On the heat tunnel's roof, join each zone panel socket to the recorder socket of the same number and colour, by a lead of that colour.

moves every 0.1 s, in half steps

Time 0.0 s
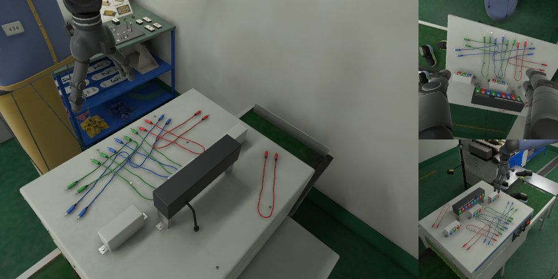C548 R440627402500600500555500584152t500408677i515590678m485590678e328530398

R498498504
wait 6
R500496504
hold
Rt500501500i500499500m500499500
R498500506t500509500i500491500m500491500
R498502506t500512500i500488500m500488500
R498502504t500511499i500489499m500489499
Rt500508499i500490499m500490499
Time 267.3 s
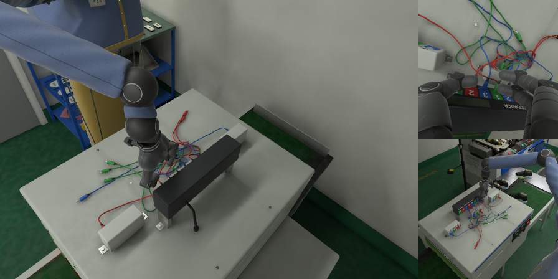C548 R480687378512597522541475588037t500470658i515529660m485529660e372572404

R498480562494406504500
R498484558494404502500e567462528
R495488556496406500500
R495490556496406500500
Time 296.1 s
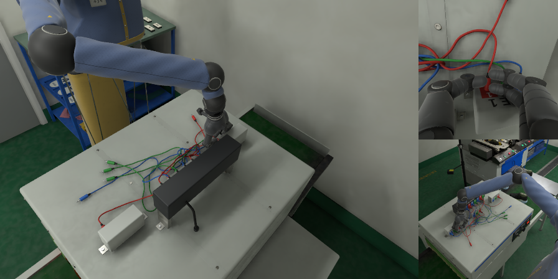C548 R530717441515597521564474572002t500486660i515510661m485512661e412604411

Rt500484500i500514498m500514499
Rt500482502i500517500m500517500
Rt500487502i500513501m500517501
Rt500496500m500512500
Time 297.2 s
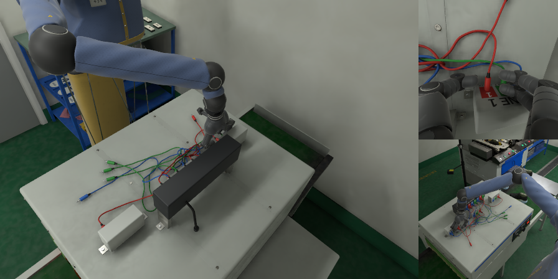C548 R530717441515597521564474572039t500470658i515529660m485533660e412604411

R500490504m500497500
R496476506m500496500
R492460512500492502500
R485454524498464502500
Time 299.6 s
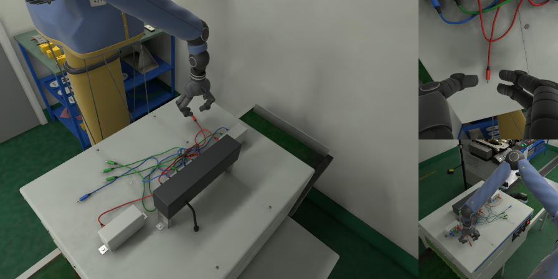C548 R506710473500600499409500459036t500470659i515529660m485528660e427560432

hold
R498498504
R500498504
hold
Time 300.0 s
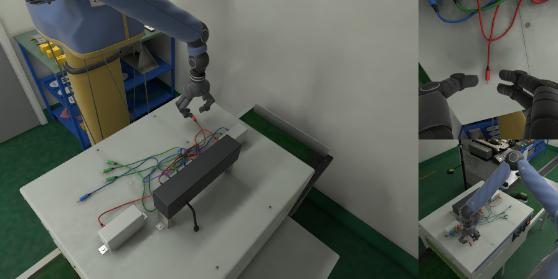C548 R506711473500600500409500459036t500470659i515529660m485528660e427561432

hold
R500510502500498500500t500504500i500495500m500495500
R500524502500496500500e504534486
R500532500500496500500t500504500e501554476
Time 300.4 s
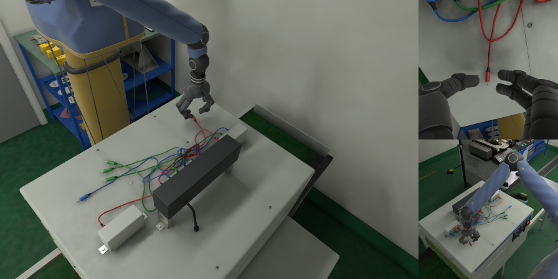C548 R506713473500600500409500458032t500472659i515527660m485526660e428563431

R500534500t500503500i500495500m500495500e501554478
R500530502t500503500i500495500m500495500e504534488
R498524504500498500500t500503500i500495500
R500514504t500503500i500495500m500495500
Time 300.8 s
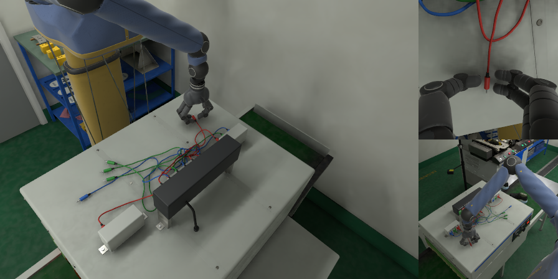C548 R506720473500600500410500457023t500476659i515521660m485520660e429571428

R500508506t500504500i500495500m500495500
R500502504t500504500i500495500
Rt500504500i500495500m500495500
Rt500504499i500495500m500495500
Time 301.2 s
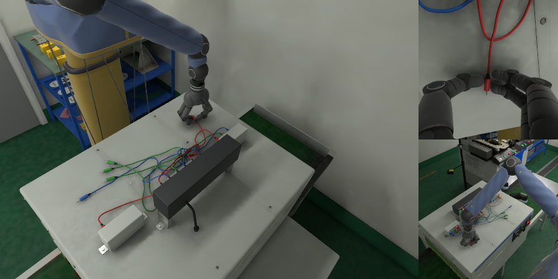C548 R506722473500600500410500456012t500480659i515515660m485515660e429572428

Rt500504499i500495500m500495500
R500498504t500504500i500495500m500495500
Rt500504500i500495500m500495500
Rt500502499i500498499m500498499
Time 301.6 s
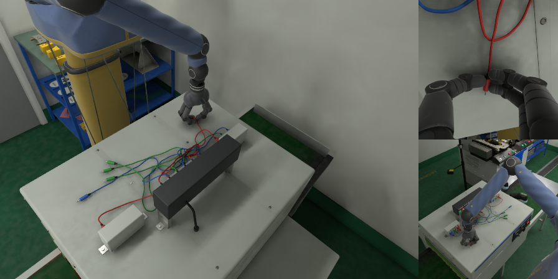C548 R506722473500600500410500456004t500484659i515509660m485511661e429572428

Rt500511493i500491495m500490494
Rt500519488i500486491m500484491
Rt500521487i500484490m500483490
hold
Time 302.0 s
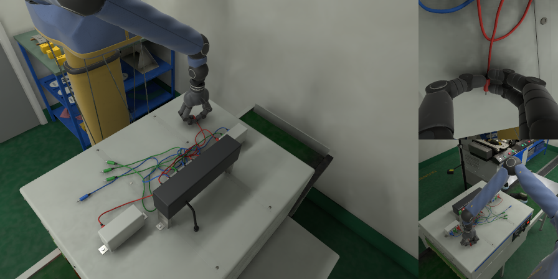C548 R506722473500600500410500456003t500484659i515508660m485511660e429572428

Rt500520486i500484490m500481489
Rt500520486
hold
hold
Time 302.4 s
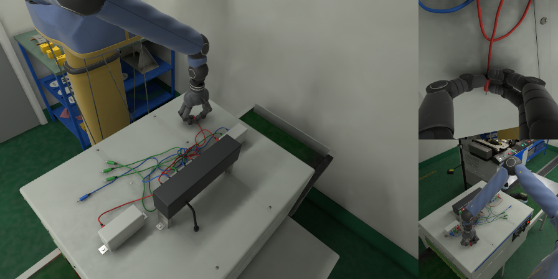C548 R506722473500600500410500456002t500485659i515508661m485511661e429572428

R500480502500502500500
R498460496500508500500
R498440484500534496500
R495432470502562494500
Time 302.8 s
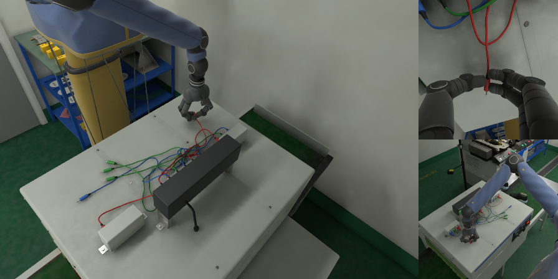C548 R506715471501600500406501466002t500485659i515508661m485511661e425568426

R495434460502580492500e439490466
R495448456500588492500e449496471
R499458456498592492500e457502475
R501464458498590492500e467508481
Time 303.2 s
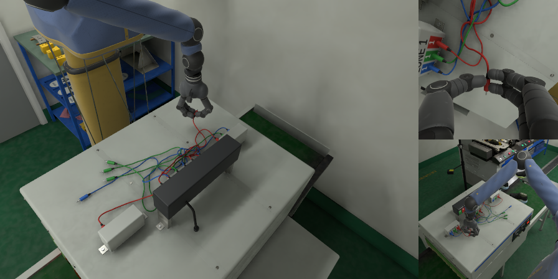C548 R505703460508600497407508535002t500485659i515508661m485511661e413567420

R503468460496590492500e478506487
R501470458494592492500e488504492
R501472460492590494500e500504498
R501474460492590496500e510504504
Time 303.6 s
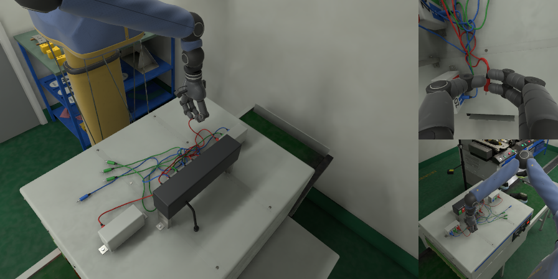C548 R506697451508599488448514584002t500485659i515508661m485511661e410567418

R503478458490590496500e520502509
R503478456490590498500e530496517
R503478454490592500500e541474533
R505480450490592500500e547460545
